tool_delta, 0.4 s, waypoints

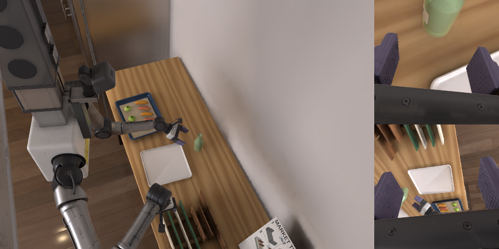R -39 1301 523, 4 100 7, -96 6 -28, 94. L 65 1639 1126, 85 50 -18, -21 0 -98, 85. Base. Camera 2579, 4 80 60, 100 -5 0

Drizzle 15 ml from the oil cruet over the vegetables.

R500500500 L520504567501500500500
